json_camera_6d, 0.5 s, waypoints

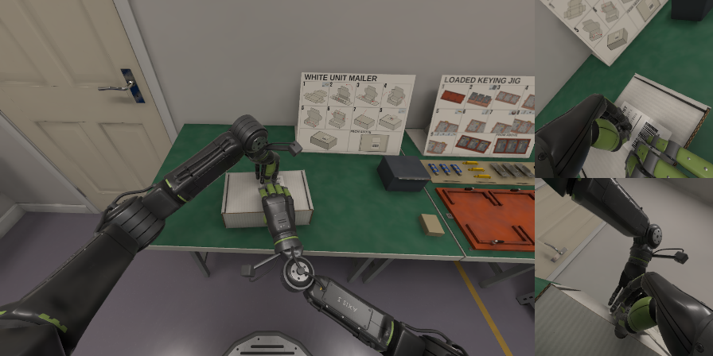R -9 52 602, -23 -32 92, -11 -93 -36, 16, tips 16 31 124, 21 62 125, 4 63 125, -13 63 122, -27 65 109. L 8 18 653, -1 84 54, -34 50 -79, 0, tips 14 -39 123, 22 -49 124, 4 -48 124, -12 -51 122, -28 -53 109. Base. Head 0 47. Camera 584, 0 -68 -73
{"right": {"position": [-0.009, 0.052, 0.602], "rotation": [-0.966, 0.185, -0.182, -0.111, -0.928, -0.355], "gripper": 0.016, "thumb": [0.016, 0.031, 0.124], "index": [0.021, 0.062, 0.125], "middle": [0.004, 0.063, 0.125], "ring": [-0.013, 0.063, 0.122], "little": [-0.027, 0.065, 0.109]}, "left": {"position": [0.008, 0.018, 0.653], "rotation": [0.939, 0.196, -0.284, -0.345, 0.502, -0.793], "gripper": 0.000, "thumb": [0.014, -0.039, 0.123], "index": [0.022, -0.049, 0.124], "middle": [0.004, -0.048, 0.124], "ring": [-0.012, -0.051, 0.122], "little": [-0.028, -0.053, 0.109]}, "base": [0.000, 0.000, 0.000], "head": [-0.001, 0.819]}

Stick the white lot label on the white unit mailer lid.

{"right": {"position": [-0.009, 0.055, 0.598], "rotation": [-0.966, 0.184, -0.182, -0.110, -0.928, -0.355], "gripper": 0.017, "thumb": [0.016, 0.031, 0.124], "index": [0.021, 0.063, 0.125], "middle": [0.004, 0.063, 0.125], "ring": [-0.013, 0.063, 0.122], "little": [-0.027, 0.065, 0.109]}, "left": {"position": [0.008, 0.019, 0.654], "rotation": [0.939, 0.194, -0.285, -0.345, 0.501, -0.793], "gripper": 0.000, "thumb": [0.015, -0.042, 0.123], "index": [0.022, -0.050, 0.125], "middle": [0.004, -0.050, 0.124], "ring": [-0.012, -0.051, 0.122], "little": [-0.028, -0.053, 0.109]}, "base": [0.000, 0.000, 0.000], "head": [-0.001, 0.819]}
